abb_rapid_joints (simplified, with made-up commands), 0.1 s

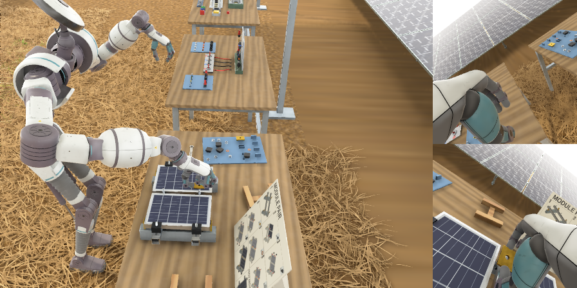R joints 117 74 -111 103 64 -45 43, 724 -464 140, 1 1 -100, 100 -1 1, 22, tips 24 29 133, 25 88 135, 9 55 79. L joints 4 56 49 133 69 -96 14, 444 523 291, 1 1 -100, -100 0 -1, 40, tips 21 -28 153, 33 -89 155, 9 -88 155. Torso joints 503. Base. Camera 807 -1739 1232, -1 83 -56, 100 3 2
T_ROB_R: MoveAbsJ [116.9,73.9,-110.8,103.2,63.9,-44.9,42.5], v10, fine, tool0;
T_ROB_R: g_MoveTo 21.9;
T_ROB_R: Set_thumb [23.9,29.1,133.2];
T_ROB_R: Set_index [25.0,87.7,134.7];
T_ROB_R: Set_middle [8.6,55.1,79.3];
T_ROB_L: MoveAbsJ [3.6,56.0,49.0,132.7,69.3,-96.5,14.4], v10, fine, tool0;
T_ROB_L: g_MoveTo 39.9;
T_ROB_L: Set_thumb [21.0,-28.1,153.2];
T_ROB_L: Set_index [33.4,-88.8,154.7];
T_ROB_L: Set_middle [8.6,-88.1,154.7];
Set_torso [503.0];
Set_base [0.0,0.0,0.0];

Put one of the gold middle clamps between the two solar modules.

T_ROB_R: MoveAbsJ [116.6,73.9,-110.8,103.2,63.6,-44.8,42.7], v50, fine, tool0;
T_ROB_R: g_MoveTo 6.9;
T_ROB_R: Set_thumb [25.9,39.1,130.2];
T_ROB_R: Set_index [26.1,77.8,131.7];
T_ROB_R: Set_middle [8.6,56.2,78.3];
T_ROB_L: MoveAbsJ [3.6,56.0,49.1,132.8,69.3,-96.5,14.4], v10, fine, tool0;
T_ROB_L: g_MoveTo 39.7;
T_ROB_L: Set_thumb [21.1,-28.2,153.2];
T_ROB_L: Set_index [33.4,-89.0,154.8];
Set_base [0.0,0.1,0.0];
